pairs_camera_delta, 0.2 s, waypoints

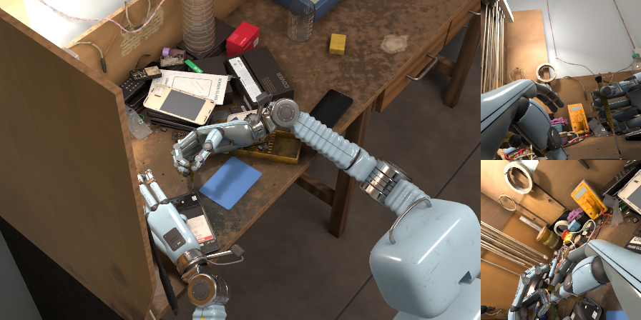R -108 12 1612, -28 76 -59, -93 -5 37, 4, tips 17 76 127, 24 94 125, 7 100 128, -11 108 123, -28 111 106. L -165 84 1608, -11 -26 96, 60 75 27, 108, tips 15 -30 126, 25 -155 128, 6 -155 127, -9 -63 72, -21 -61 62. Camera 2145, 0 -61 -79

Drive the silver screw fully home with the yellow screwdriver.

R: position x=-1 y=+1 z=+0 rotation rx=+0.4 ry=-3.7 rz=-5.4 grip=-4 thumb thumb_x=+2 thumb_y=+7 thumb_z=-2 index index_x=-1 index_y=-8 index_z=-3 middle middle_x=+1 middle_y=+0 middle_z=+0 ring ring_x=+0 ring_y=+0 ring_z=+0 little little_x=+0 little_y=-1 little_z=+0 | L: position x=+0 y=+1 z=+1 rotation rx=+0.1 ry=-0.1 rz=+0.1 thumb thumb_x=-1 thumb_y=+2 thumb_z=+0 ring ring_x=+0 ring_y=+0 ring_z=+0 little little_x=+1 little_y=+0 little_z=+0
